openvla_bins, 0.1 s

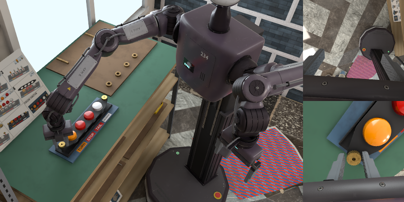R -379 181 1405, -5 67 74, 95 -18 23, 33. L 241 185 987, -5 67 74, -61 -61 51, 110. Base. Camera 1247, 5 -68 -74

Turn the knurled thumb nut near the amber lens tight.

128 128 128 128 125 125 46 128 128 128 128 128 128 255 128 128 128
